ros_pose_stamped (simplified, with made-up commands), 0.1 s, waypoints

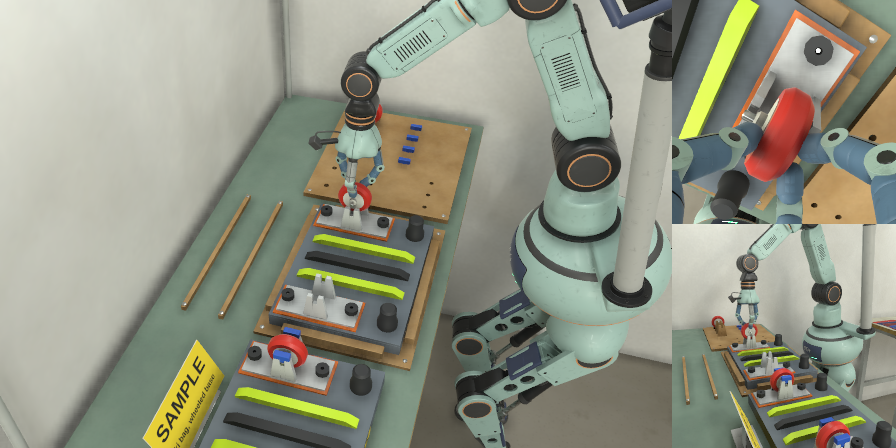R 413 -3 129, 1 7 -100, -22 -97 -8, 21, tips 0 -24 146, 12 11 143, -11 11 143. Base. Camera 384 1141 1074, 5 -73 -68, -100 -7 1
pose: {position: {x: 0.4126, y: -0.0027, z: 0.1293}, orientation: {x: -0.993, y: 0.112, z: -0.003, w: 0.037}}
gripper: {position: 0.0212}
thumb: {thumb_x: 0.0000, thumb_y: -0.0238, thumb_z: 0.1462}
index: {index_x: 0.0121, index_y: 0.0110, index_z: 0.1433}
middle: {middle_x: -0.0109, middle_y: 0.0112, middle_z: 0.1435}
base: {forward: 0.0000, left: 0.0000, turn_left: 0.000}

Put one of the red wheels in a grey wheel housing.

pose: {position: {x: 0.4124, y: -0.0035, z: 0.1206}, orientation: {x: -0.993, y: 0.112, z: -0.004, w: 0.040}}
gripper: {position: 0.0061}
thumb: {thumb_x: 0.0000, thumb_y: -0.0106, thumb_z: 0.1410}
index: {index_x: 0.0062, index_y: 0.0038, index_z: 0.1393}
middle: {middle_x: -0.0042, middle_y: 0.0027, middle_z: 0.1386}
base: {forward: 0.0004, left: 0.0002, turn_left: 0.000}
